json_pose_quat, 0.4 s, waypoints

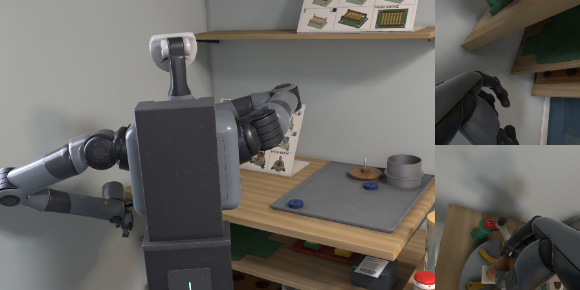R 563 69 956, -2 1 -100, 93 36 -2, 22, tips 17 28 123, 25 65 124, 6 66 124, -13 42 57. L 400 259 723, 0 0 -100, -100 -9 0, 16, tips 18 -24 107, 26 -69 109, 6 -44 75, -13 -40 67. Base. Camera -1278 -102 1530, 96 1 -29, -1 -100 -7
{"right": {"position": [0.563, 0.069, 0.956], "rotation": [0.012, -0.565, -0.825, 0.003], "gripper": 0.022, "thumb": [0.017, 0.028, 0.123], "index": [0.025, 0.065, 0.124], "middle": [0.006, 0.066, 0.124], "ring": [-0.013, 0.042, 0.057]}, "left": {"position": [0.400, 0.259, 0.723], "rotation": [0.001, 0.738, -0.674, 0.001], "gripper": 0.016, "thumb": [0.018, -0.024, 0.107], "index": [0.026, -0.069, 0.109], "middle": [0.006, -0.044, 0.075], "ring": [-0.013, -0.040, 0.067]}, "base": [0.000, 0.000, 0.000]}

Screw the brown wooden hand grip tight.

{"right": {"position": [0.566, 0.064, 0.951], "rotation": [0.003, -0.857, -0.515, 0.007], "gripper": 0.007, "thumb": [0.019, 0.046, 0.117], "index": [0.024, 0.056, 0.121], "middle": [0.006, 0.056, 0.120], "ring": [-0.013, 0.042, 0.058]}, "left": {"position": [0.401, 0.258, 0.723], "index": [0.026, -0.068, 0.109], "middle": [0.006, -0.044, 0.074]}}
